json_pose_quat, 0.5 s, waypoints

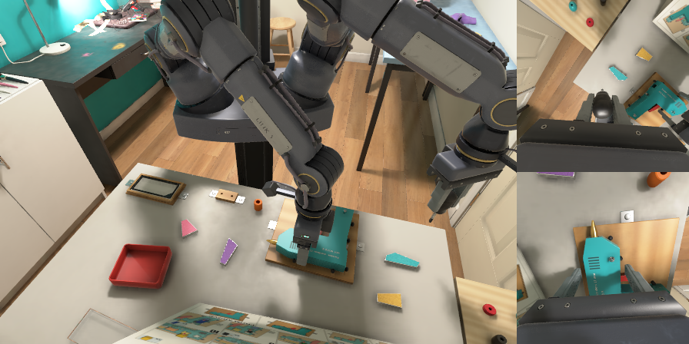R 495 96 41, 0 -1 -100, -94 35 0, 80. L 501 354 165, 1 -1 -100, 22 -98 2, 31. Base. Camera 850 -16 616, -72 2 -70, 6 100 -2
{"right": {"position": [0.495, 0.096, 0.041], "rotation": [0.002, 0.568, -0.823, 0.003], "gripper": 0.080}, "left": {"position": [0.501, 0.354, 0.165], "rotation": [0.008, 0.994, 0.110, 0.005], "gripper": 0.031}, "base": [0.000, 0.000, 0.000]}

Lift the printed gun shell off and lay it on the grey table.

{"right": {"rotation": [-0.002, 0.568, -0.823, 0.003], "gripper": 0.052}, "left": {"rotation": [0.007, 0.994, 0.110, 0.005], "gripper": 0.000}}
